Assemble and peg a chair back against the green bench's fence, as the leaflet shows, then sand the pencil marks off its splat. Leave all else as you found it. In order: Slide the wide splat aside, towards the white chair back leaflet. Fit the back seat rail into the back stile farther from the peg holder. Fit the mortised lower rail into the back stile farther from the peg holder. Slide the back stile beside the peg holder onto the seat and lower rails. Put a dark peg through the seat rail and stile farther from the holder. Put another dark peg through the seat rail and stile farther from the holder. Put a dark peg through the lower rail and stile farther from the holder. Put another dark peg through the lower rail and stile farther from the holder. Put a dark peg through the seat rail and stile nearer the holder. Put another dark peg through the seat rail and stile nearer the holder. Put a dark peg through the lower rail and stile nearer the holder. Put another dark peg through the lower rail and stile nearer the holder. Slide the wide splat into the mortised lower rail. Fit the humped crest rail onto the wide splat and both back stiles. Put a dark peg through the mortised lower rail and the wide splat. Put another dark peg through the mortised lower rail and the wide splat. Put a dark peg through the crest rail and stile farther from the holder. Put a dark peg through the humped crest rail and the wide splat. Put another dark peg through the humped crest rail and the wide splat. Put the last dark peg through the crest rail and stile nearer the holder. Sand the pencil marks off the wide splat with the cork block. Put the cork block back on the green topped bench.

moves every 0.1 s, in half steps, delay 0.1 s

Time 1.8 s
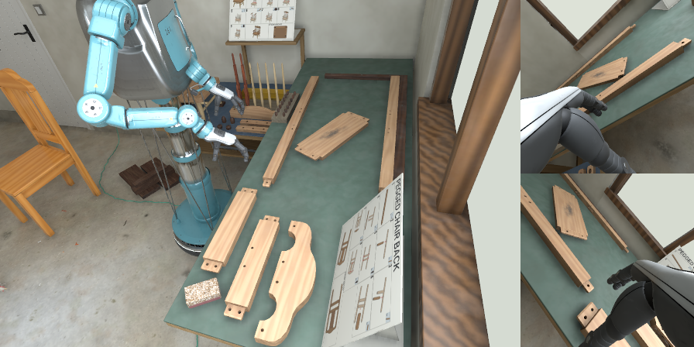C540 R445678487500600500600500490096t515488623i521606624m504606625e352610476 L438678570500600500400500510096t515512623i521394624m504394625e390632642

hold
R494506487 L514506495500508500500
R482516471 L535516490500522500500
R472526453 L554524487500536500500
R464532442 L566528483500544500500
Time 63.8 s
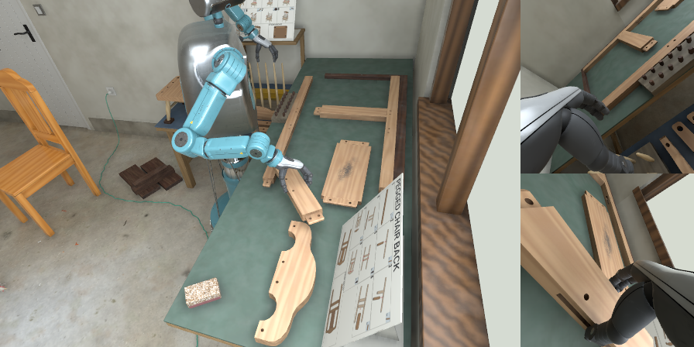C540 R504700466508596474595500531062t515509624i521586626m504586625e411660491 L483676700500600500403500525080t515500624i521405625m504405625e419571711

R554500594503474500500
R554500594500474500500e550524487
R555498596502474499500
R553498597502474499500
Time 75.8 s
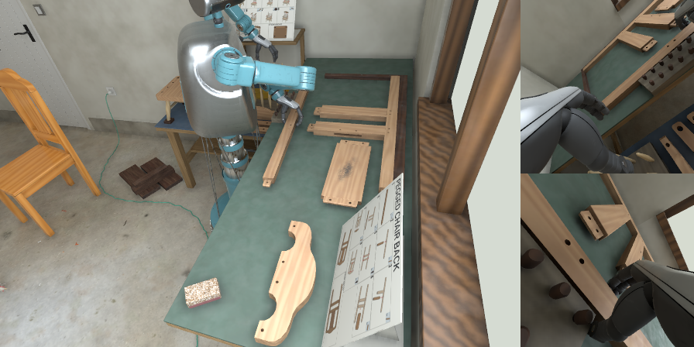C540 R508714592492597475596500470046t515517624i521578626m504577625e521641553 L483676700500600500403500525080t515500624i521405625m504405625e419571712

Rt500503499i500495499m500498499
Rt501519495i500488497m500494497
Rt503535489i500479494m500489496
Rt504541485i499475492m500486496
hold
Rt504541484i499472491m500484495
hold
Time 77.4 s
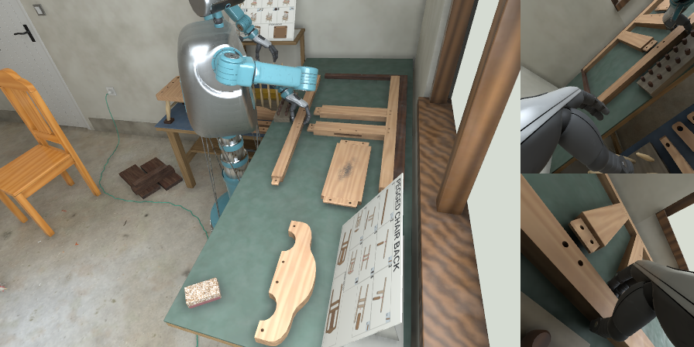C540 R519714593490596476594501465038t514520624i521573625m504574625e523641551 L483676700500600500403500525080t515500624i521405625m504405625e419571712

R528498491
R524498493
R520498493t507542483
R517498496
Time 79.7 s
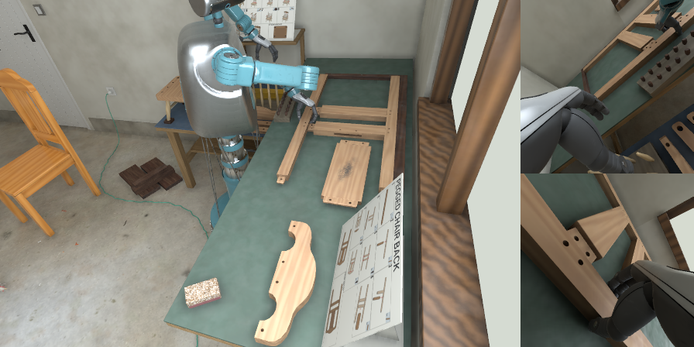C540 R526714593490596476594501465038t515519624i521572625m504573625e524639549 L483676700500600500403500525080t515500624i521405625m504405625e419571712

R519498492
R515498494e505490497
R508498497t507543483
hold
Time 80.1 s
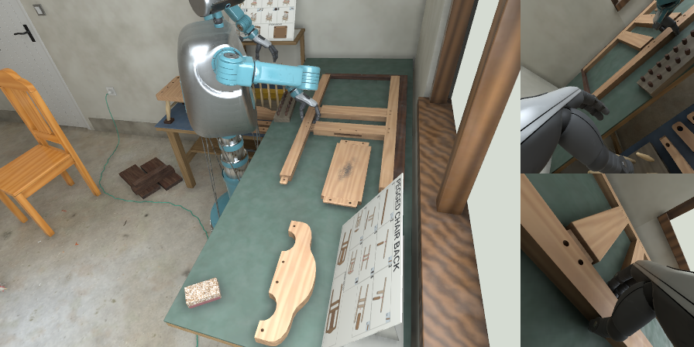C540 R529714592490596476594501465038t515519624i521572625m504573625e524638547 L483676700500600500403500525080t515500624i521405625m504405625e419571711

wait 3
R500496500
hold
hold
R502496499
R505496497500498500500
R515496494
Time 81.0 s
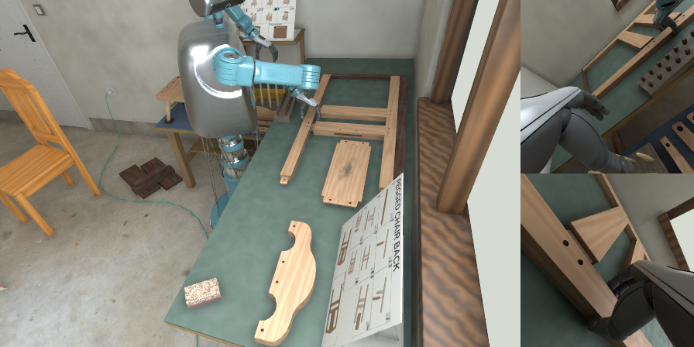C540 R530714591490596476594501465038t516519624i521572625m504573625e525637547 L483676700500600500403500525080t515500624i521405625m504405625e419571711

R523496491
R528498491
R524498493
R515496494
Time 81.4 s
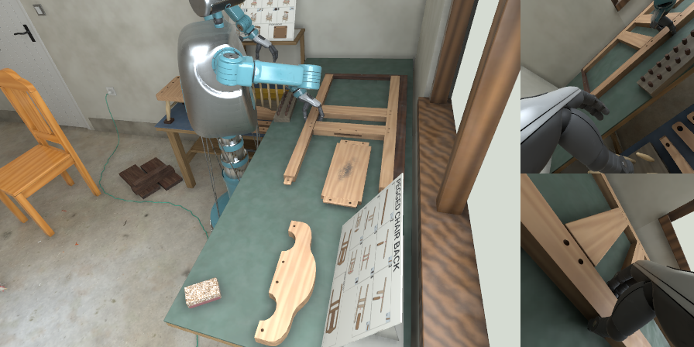C540 R534714590490596476594501466038t516519624i521572625m504573625e525636545 L483676700500600500403500525080t515500624i521405625m504405625e419571711

Ri499476492m501487496
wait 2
Rt503534490i499482495m500491497
Rt501512498i499494499m500497499
Rt500499500i500501500m500501500
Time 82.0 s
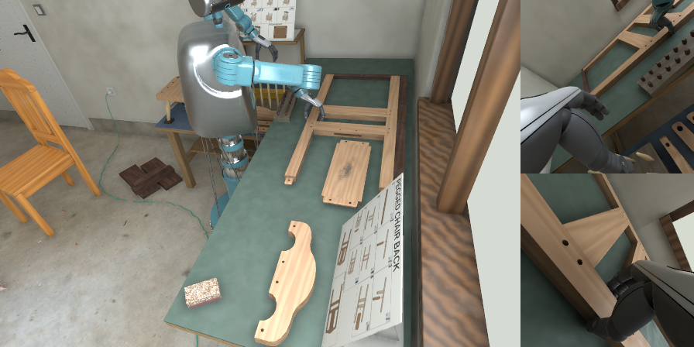C540 R534714590489596476594502466039t517517624i521570625m505571625e526636545 L483676700500600500403500525080t515500624i521405625m504405625e419571711

Ri500502500m500502500
Rt500501500i500504500m500503500
Rt500502499i500504500m500504500
Rt500499499i500506500m500506500
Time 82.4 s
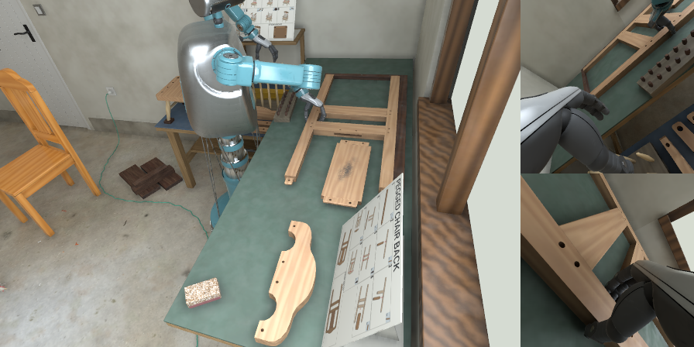C540 R535714589490597476594501466046t517511625i521572625m505572625e526636544 L483676700500600500403500525080t515500624i521405625m504405625e419571711

Rt499497499i500511500m500511500
Rt499495499i500512500m500512500
Rt499496500m500508500
Rt499498500i500504500
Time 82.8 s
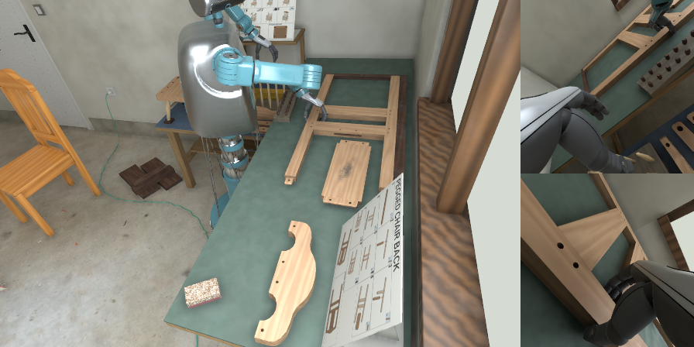C540 R536714589490597476594501466060t516507624i521582625m505583625e526636544 L483676700500600500403500525080t515500624i521405625m504405625e419571711

Rt499501500
R498496501t500502500
R498472501
R500440500e511462492 L503500500
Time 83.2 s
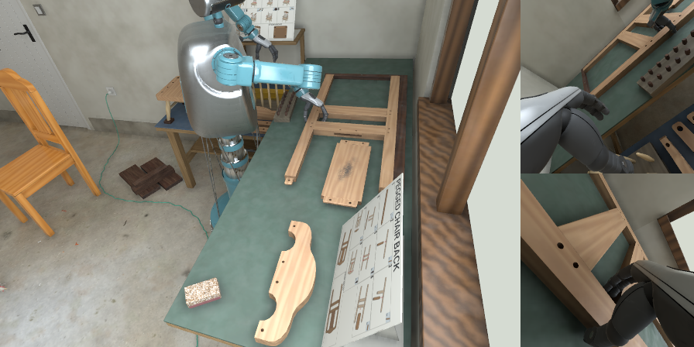C540 R535713589490596476594501466065t515506624i521586625m505586625e526636544 L483677700500600500403500525080t515500624i521405625m504405625e419571711

R502410499e515444487
R503398490502494499500e516438474
R512420450504472499500e516426425
R520452406507450500500e508426368 L500500500
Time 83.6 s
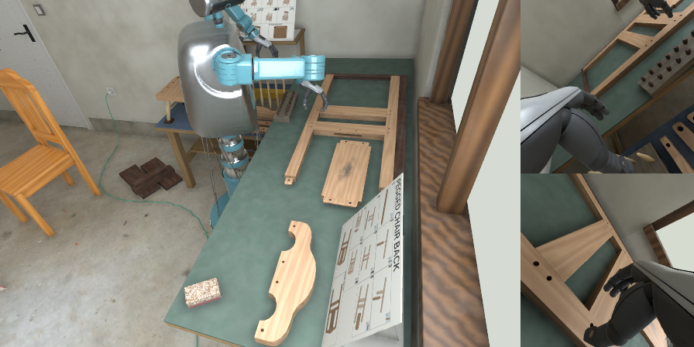C540 R536694588492597477595500470064t515507624i521586625m505586625e529626541 L484677700500600500403500525080t515500624i521405625m504405625e419571711

R525472382509442499500e487438328
R526478377510446500500e459452312
R526478377511450502500e426462310
R522478377510454503500e397470314
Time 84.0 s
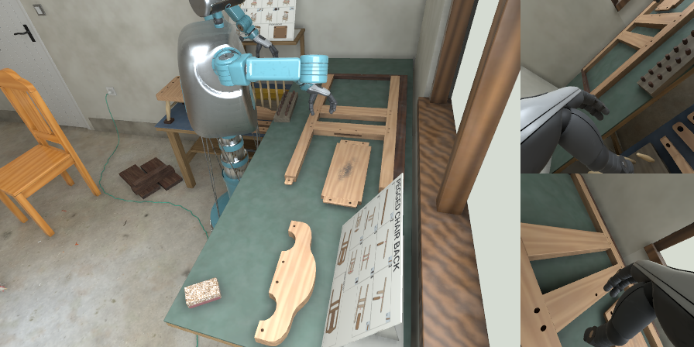C540 R542688563501598482600500510064t515507624i521586625m505586625e526612508 L484677700500600500403500525080t515500624i521405625m504405625e419571712

R515478375510460503500e369486330
R506480376510464503500e346512349
R490478378511468505500e325540376
R475478381511470505500
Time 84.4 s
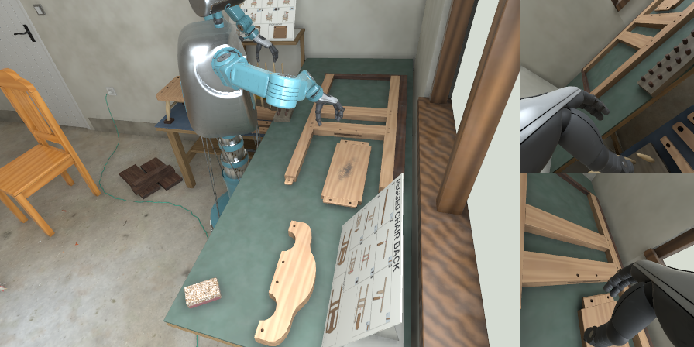C540 R544684538503599490592501538064t515507624i521586625m505586625e499609472 L484677700500600500403500525080t515500624i521405625m504405625e419571712

R457478383508476504500
R442480392507480503500
R426484408505484504500
R420486424505488504500
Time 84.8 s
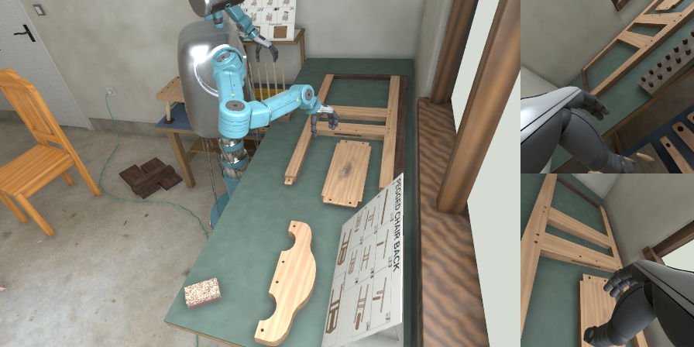C540 R533679514502600498585499553064t515507624i521586625m505586625e461620457 L484677700500600500403500525080t515500624i521405625m504405625e419571712

R428490443503492505500
R444494459
R470498477501498504500
R489500491 L500500500
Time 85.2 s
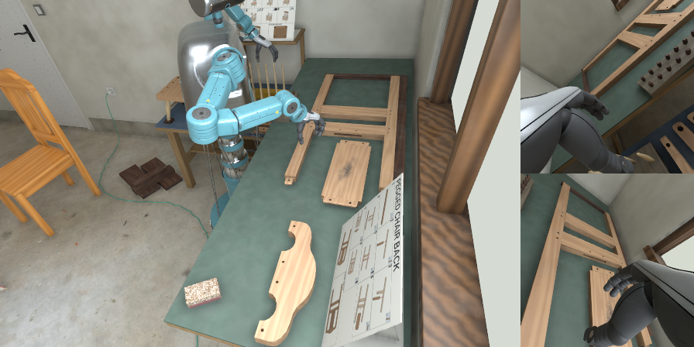C540 R520677504501600500582499557064t515507624i521586625m505586625e437623459 L484677700500600500403500525080t515500624i521405625m504405625e419571712

hold
R500500500498500501500
hold
hold
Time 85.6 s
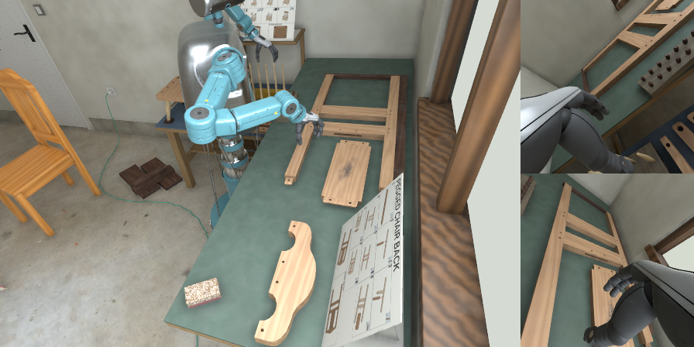C540 R519676503500600500582500558064t515507624i521586625m505586625e435623460 L484677700500600500403500525080t515500624i521405625m504405625e419571712

hold
hold
R500502500
hold
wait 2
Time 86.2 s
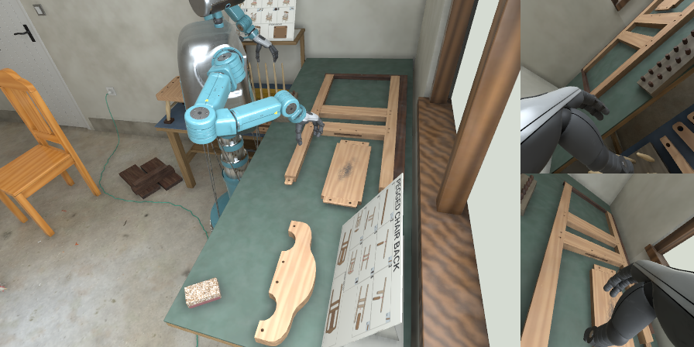C540 R519677503500600500582500558064t515507624i521586625m505586625e435623460 L484677700500600500403500525080t515500624i521405625m504405625e419571712

B500499498
B500498491
B500496482
B500494473
B500492464
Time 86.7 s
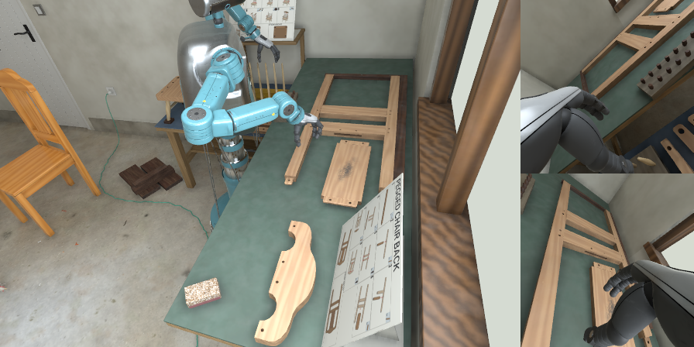C540 R517677500500600500583500555064t515507624i521586625m505586625e432623459 L487677698500600500404500528080t515500624i521405625m504405625e423571711

B499490455
B499488447
B499487441
B499486435
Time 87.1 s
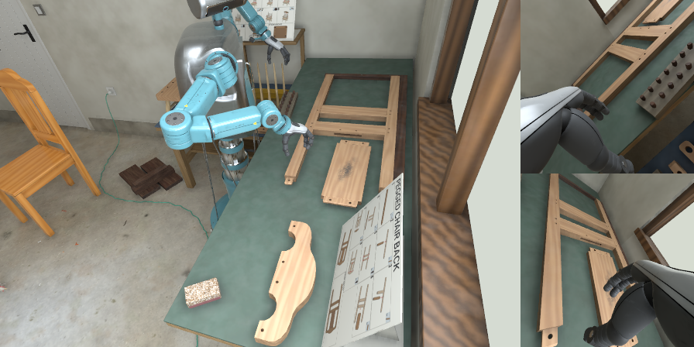C540 R505677485500600500590500544064t515507624i521586625m505586625e415623455 L501677685500600500409500540080t515500624i521405625m504405625e439571707

B499484430
B499483426
R499502498 B499483423
B499483421
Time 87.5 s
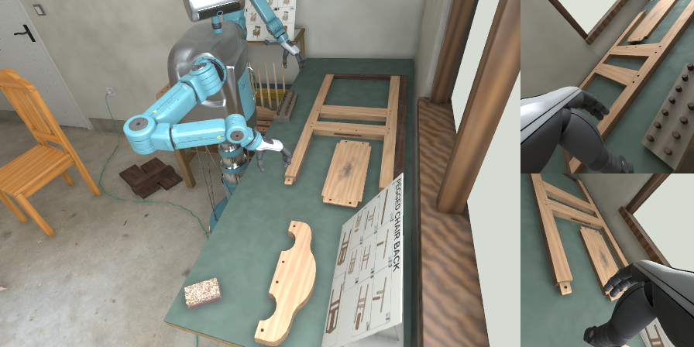C540 R482677464500600500597500524064t515507624i521586625m505586625e387623455 L521677661500600500419500559080t515500624i521405625m504405625e465571695

B499482420
B499482421
B498483423
B498483425
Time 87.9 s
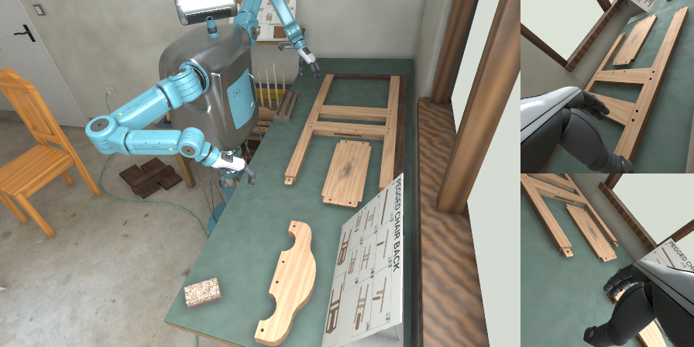C540 R450677448500600500600500499064t515507624i521586625m505586625e356623461 L536677628499600500436500577080t515500624i521405625m504405625e490571675

B499484429
B499485434
B499487439
B500488446
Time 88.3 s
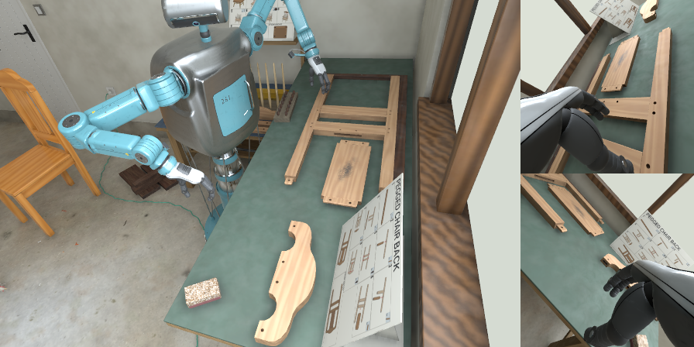C540 R419677439500600500597500477064t515507624i521586625m505586625e330623473 L542677597500600500454500589080t515500624i521405625m504405625e508571653

B500490453
B500492462
B500493470
B500495479
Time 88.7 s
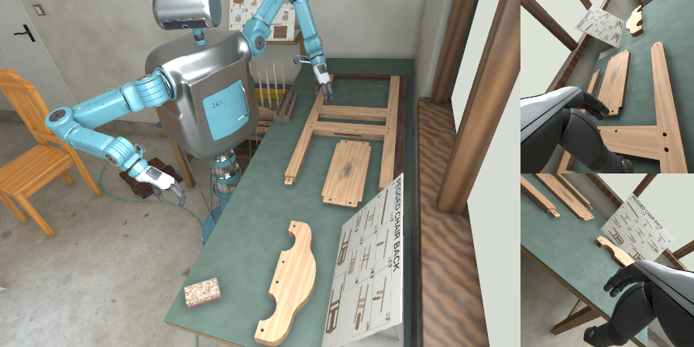C540 R397677438500600500593500463064t515507624i521586625m505586625e315623485 L543677576500600500468500595080t515500624i521405625m504405625e517571636

B500497489
hold
hold
hold
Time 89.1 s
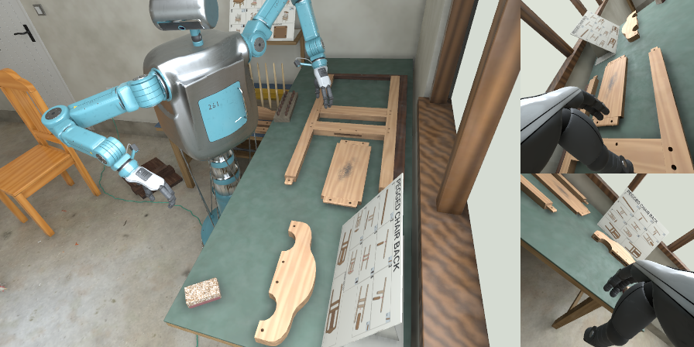C540 R391677438500600500591500459064t515507624i521586625m505586625e311623488 L542677570500600500472500596080t515500624i521405625m504405625e519571631

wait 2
Lt500501500
Lt500503500i501497500m500499500
Lt500507500i502493500m501495500
Lt500509499i502492500m501491500
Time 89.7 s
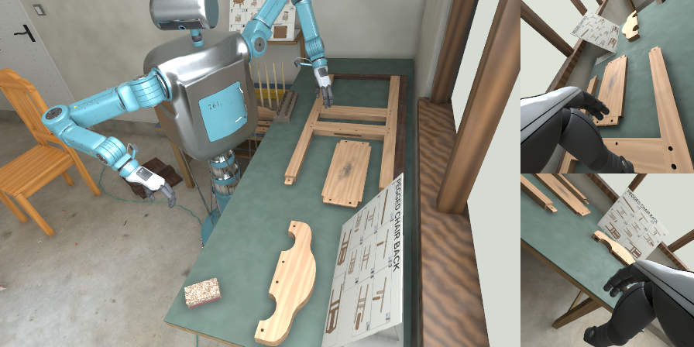C540 R392677438500600500591500460064t515507624i521586625m505586625e311623488 L542677570500600500472500596083t515502624i521404625m504405625e519571631

Lt500509499i502494500m502490500
Li501496499
hold
hold
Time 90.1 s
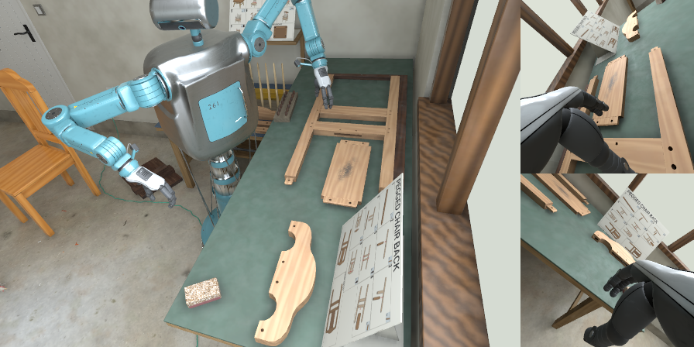C540 R392677438500600500591500460064t515507624i521586625m505586625e311623488 L542677570500600500472500596096t515512623i523397625m506394626e519571631

Lm500499500
L495504513500506500500t500491501i500504500m500504499
L484510540500520500500t500485501i500510500m500510499
L473518573500534500500t500484501i500510500m500512500
L461522598500546500500t500487500m500513500
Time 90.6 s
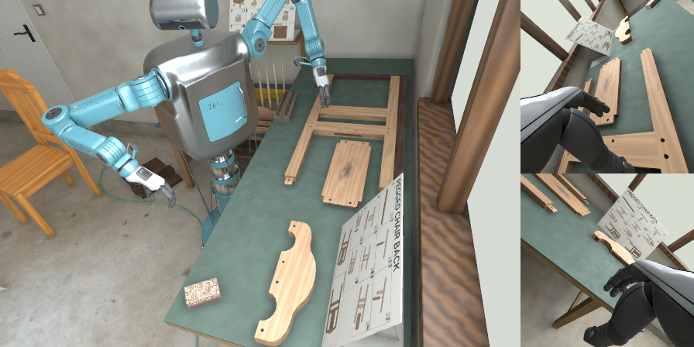C540 R392677438500600500591500460064t515507624i521586625m505586625e311623488 L540678576500600500481500598084t515502624i523404627m506401625e519569629

L454526613500554500500t500487500i501507499m500513500
L453528621501560502500t500486500i501511500m500512500
L451530622501560502500t500486500i500512500m500512500
L449530623501560502500t500489500i500512500m500512500
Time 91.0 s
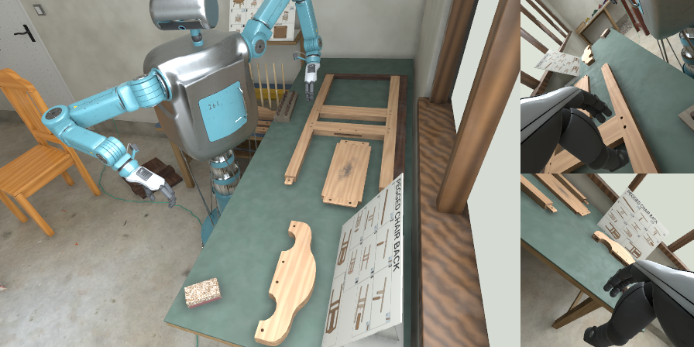C540 R392677438500600500591500460064t515507624i521586625m505586625e311623488 L531683600500600499521500598056t515486624i524415626m506416625e520567626

L451530625503560500500t500491500i500512500m500512500
L452530624503560500500t500492500i500512500m500512500
L451532622503560500500t500493500i500512500m500511500
L451532622501560502500t501493498i499505499m500504499
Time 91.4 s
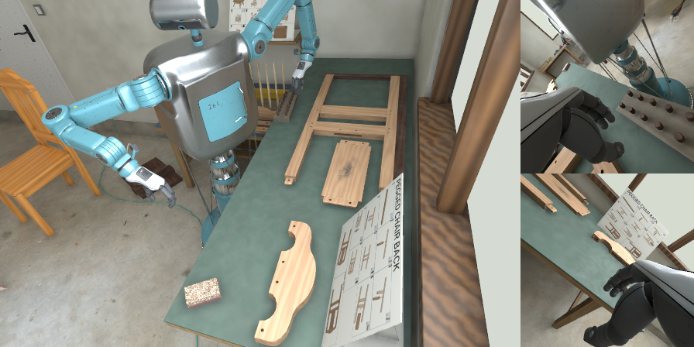C540 R392677438500600500591500460064t515507624i521586625m505586625e311623488 L521689626500600500560500580030t515475624i524429626m506430625e523573629

L453530621500558500500t500501500i500502500m500501500
L455530617502558499500t500499500i500502500m500501500
L461534601502550499500t501486496i499509498m500509498
L473542570503536500500t500501500i500501500m500501500
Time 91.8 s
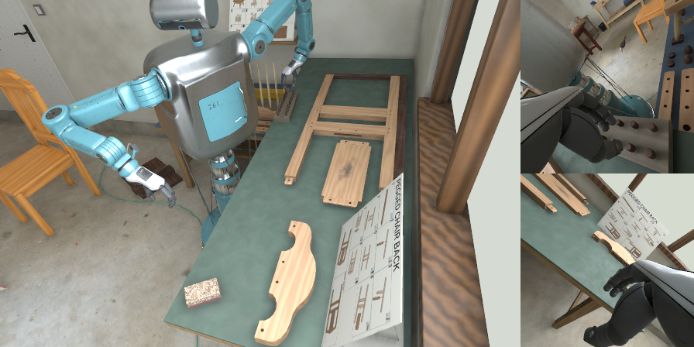C540 R392677438500600500591500460064t515507624i521586625m505586625e311623488 L511696651500600499588500548023t515472624i524434625m506434625e526582633

L486540539503520500500t500495499i500503499m500502499
L494524516502508499500t499506502i501497501m500497501
Lm500499501
hold
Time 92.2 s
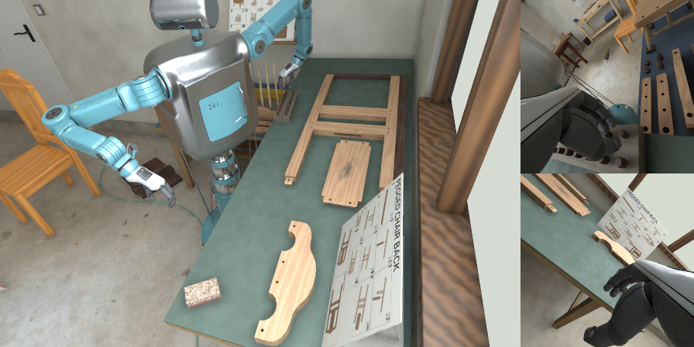C540 R392677438500600500591500460064t515507624i521586625m505586625e311623488 L508702659500600500593500537016t515468623i524437625m506437624e527590636

Lt500502501
L498504501
L497510507
L497518507
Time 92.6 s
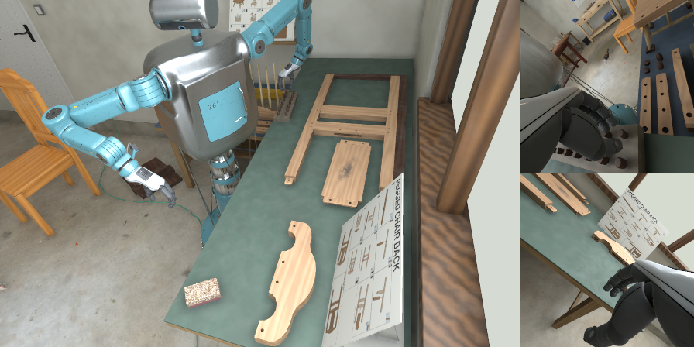C540 R392677438500600500591500460064t515507624i521586625m505586625e311623488 L508702659500600500593500537020t515471625i524436625m506436625e527590636

L498526504
L500524503t500494500i500504500m500505500
L500514500
Lt500494500i500505500m500505500
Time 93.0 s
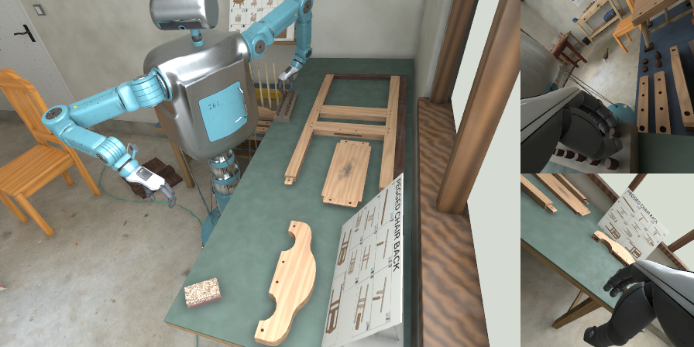C540 R392677438500600500591500460064t515507624i521586625m505586625e311623488 L507707660500600500593500537016t515469625i524438625m506438625e528594637

Lt500494500i500505500m500505500
Lt500495500i500505500m500505500
Lt500499500i499500500m500505500
Lm500505500
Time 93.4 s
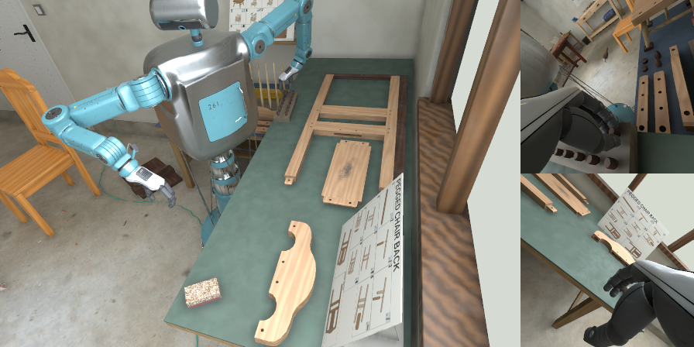C540 R392677438500600500591500460064t515507624i521586625m505586625e311623488 L507707660500600500593500537006t514464625i525441626m506444625e528594637

L500500500t501496499i499502500m500501500
Lt501490497i499506498m500502498
Lt501485495i499509497m499503497
L500492500
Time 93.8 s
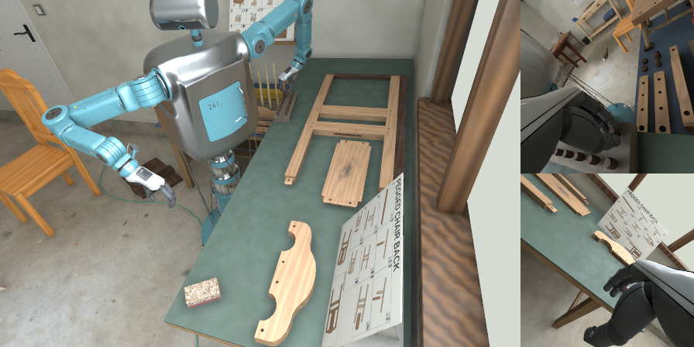C540 R392677438500600500591500460064t515507624i521586625m505586625e311623488 L507707660500600500593500537005t515463625i524441626m507446625e528594637

L500474500
L500456500i498509497
L502444499t503489497
L519446489500490500500
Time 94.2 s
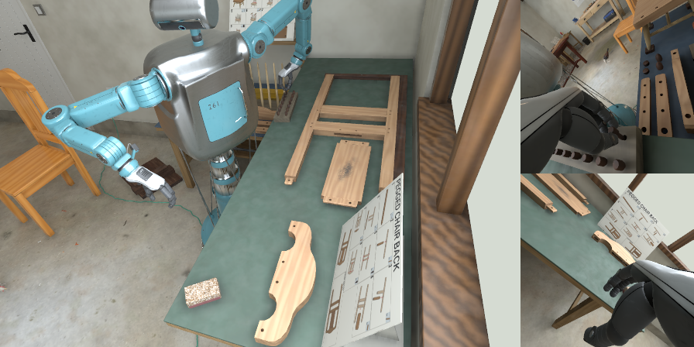C540 R392677438500600500591500460064t515507624i521586625m505586625e311623488 L507700660501600500593499537001t513461624i524441626m506447624e527590636

L553462468498468501500
L584480449498446501500t504490497
L603492438500436500500t504488496i498510496
L607498433500432500500t504487495i498511496m500503499
